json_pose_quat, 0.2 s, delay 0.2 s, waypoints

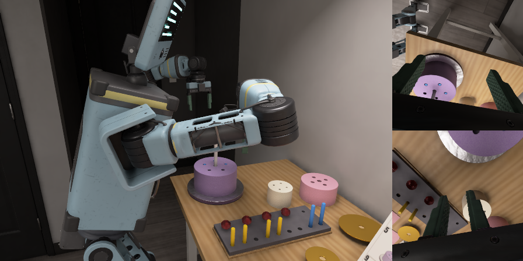R 419 -127 1093, 0 1 -100, 51 86 0, 26. L 406 284 1155, 0 -16 -99, 100 0 0, 90. Base. Camera -67 -913 1478, 33 88 -33, 93 -36 -1
{"right": {"position": [0.419, -0.127, 1.093], "rotation": [0.002, -0.266, -0.964, -0.003], "gripper": 0.026}, "left": {"position": [0.406, 0.284, 1.155], "rotation": [0.056, 0.705, 0.705, -0.054], "gripper": 0.090}, "base": [0.000, 0.000, 0.000]}

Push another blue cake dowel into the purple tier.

{"right": {"position": [0.464, -0.209, 1.063], "rotation": [0.000, -0.219, -0.976, -0.002]}}
